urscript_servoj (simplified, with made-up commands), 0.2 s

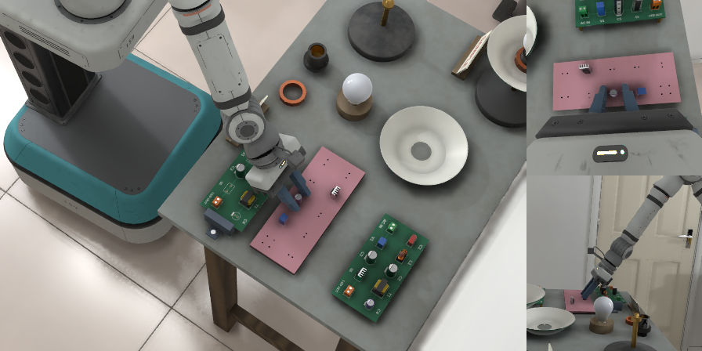R joints 20 37 113 114 10 52, 642 -178 832, 56 -4 -82, -8 -100 0, 27. Torso joints 455. Camera 883 -785 2357, -19 37 -91, 87 50 2
servoj([0.3549, 0.6528, 1.9787, 1.9924, 0.1740, 0.9159])
rq_move(192)
set_torso([0.455])

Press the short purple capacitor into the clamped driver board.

servoj([0.3547, 0.6525, 1.9775, 1.9834, 0.1730, 0.9252])
rq_move(254)
